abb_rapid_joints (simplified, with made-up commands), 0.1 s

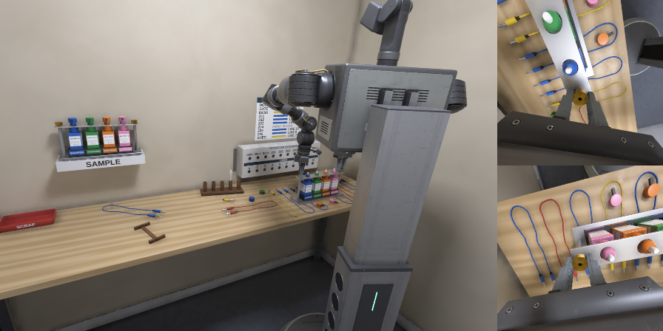R joints 64 9 -64 39 -82 -32 88, 617 -176 962, -1 0 -100, -41 91 0, 25. L joints 83 8 -120 85 -59 -5 -111, 500 99 961, 0 1 -100, -99 16 0, 25. Torso joints 948. Base. Camera -844 519 1477, 94 -9 -33, -8 -100 5
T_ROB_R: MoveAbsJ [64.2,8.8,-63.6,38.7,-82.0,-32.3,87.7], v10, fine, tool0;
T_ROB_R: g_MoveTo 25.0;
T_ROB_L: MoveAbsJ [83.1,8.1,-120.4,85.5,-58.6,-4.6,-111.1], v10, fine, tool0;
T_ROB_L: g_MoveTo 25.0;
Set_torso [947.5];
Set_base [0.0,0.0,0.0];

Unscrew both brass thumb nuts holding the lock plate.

T_ROB_R: MoveAbsJ [65.8,9.3,-70.1,40.1,-80.7,-27.0,58.6], v300, fine, tool0;
T_ROB_R: g_MoveTo 0.0;
T_ROB_L: MoveAbsJ [79.7,9.5,-113.9,84.1,-63.9,-7.4,-81.5], v300, fine, tool0;
T_ROB_L: g_MoveTo 0.0;
